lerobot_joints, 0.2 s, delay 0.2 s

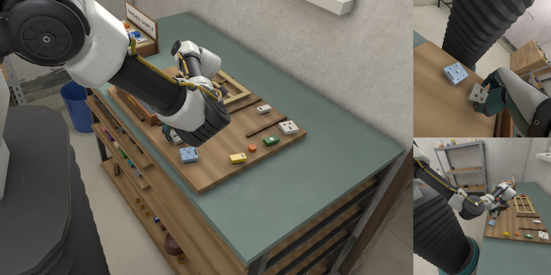R joints 5 42 82 76 -104 -112, 304 -414 47, 0 0 -100, -35 94 0, 25, tips 15 18 124, 15 73 125, 7 44 71, -10 40 63, -21 40 56. Torso joints 438. Base. Camera -459 -249 743, 70 -24 -67, -28 -96 4
{"j1.pos": 4.9, "j2.pos": 42.0, "j3.pos": 81.7, "j4.pos": 75.6, "j5.pos": -103.9, "j6.pos": -112.2, "grip.pos": 26, "thumb_x.pos": 15.0, "thumb_y.pos": 18.4, "thumb_z.pos": 124.3, "index_x.pos": 14.6, "index_y.pos": 72.6, "index_z.pos": 125.2, "middle_x.pos": 6.7, "middle_y.pos": 43.6, "middle_z.pos": 70.8, "ring_x.pos": -9.7, "ring_y.pos": 40.1, "ring_z.pos": 62.7, "little_x.pos": -20.9, "little_y.pos": 39.7, "little_z.pos": 56.4, "t1.pos": 438.2, "forward.pos": 0.0, "left.pos": 0.0, "turn_left.pos": 0.0}

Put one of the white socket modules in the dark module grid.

{"j1.pos": 0.4, "j2.pos": 50.8, "j3.pos": 90.1, "j4.pos": 87.8, "j5.pos": -96.6, "j6.pos": -97.9, "grip.pos": 10, "thumb_x.pos": 17.0, "thumb_y.pos": 40.1, "thumb_z.pos": 119.4, "index_x.pos": 17.6, "index_y.pos": 52.8, "index_z.pos": 120.5, "middle_x.pos": 6.7, "middle_y.pos": 43.6, "middle_z.pos": 66.7, "ring_x.pos": -9.7, "ring_y.pos": 40.2, "ring_z.pos": 59.1, "little_x.pos": -20.9, "little_y.pos": 39.6, "little_z.pos": 54.4, "t1.pos": 438.2, "forward.pos": 0.0, "left.pos": 0.0, "turn_left.pos": 0.0}
